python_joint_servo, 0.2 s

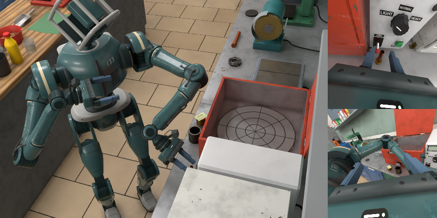R joints 46 32 -25 144 -94 54 9, 284 13 362, 8 99 -8, 99 -8 -7, 110. L joints 90 27 -113 101 -146 94 120, 565 191 82, 68 48 -55, 58 -81 0, 38. Torso joints 433. Camera 1398 -199 1254, -69 26 -68, 42 90 -8
right.servo_j([0.802, 0.566, -0.445, 2.512, -1.636, 0.948, 0.157])
right.gripper.move(0.110)
left.servo_j([1.573, 0.471, -1.971, 1.771, -2.550, 1.634, 2.096])
left.gripper.move(0.038)
torso.move(0.433)

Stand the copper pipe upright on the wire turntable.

left.servo_j([1.570, 0.473, -1.973, 1.768, -2.554, 1.629, 2.096])
